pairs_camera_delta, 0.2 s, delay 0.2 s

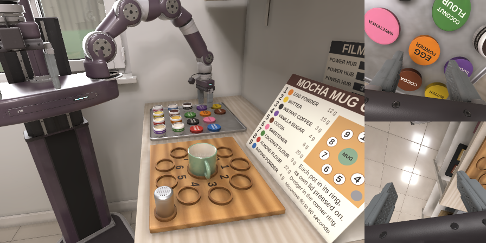R -322 -71 452, 4 91 41, 79 -28 54, 94. L 116 -93 1094, 5 91 41, -48 -34 81, 67. Base. Camera 436, -5 -91 -41

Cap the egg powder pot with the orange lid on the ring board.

R: position x=+1 y=+0 z=+0 | L: position x=+2 y=+39 z=+17 rotation rx=+0.0 ry=+0.4 rz=+0.3 | base forward=+0 left=+0 turn_left=+0.0
